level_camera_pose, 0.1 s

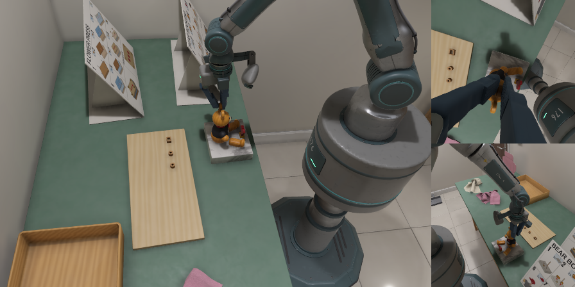R 61 805 833, 8 100 0, 98 -7 20, 8. Base. Camera 970, 4 77 64, 100 -5 0
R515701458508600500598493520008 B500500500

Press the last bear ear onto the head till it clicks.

R515704458508600502598492520000
